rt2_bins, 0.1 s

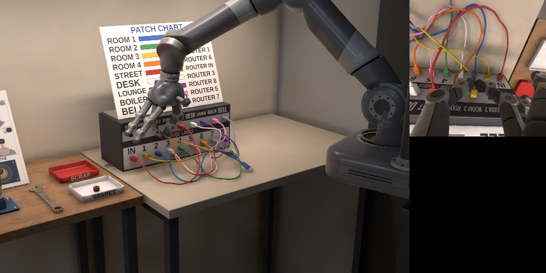R 700 205 129, 21 -1 -98, 20 98 3, 0, tips 0 -19 175, 30 115 164, 0 4 177, -30 110 169. Base. Camera -401 1374 604, 59 -75 -29, -78 -62 0

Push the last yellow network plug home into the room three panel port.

0 129 128 128 128 128 128 255 128 131 126 128 126 129 128 124 125 128 128 129 128 128 128
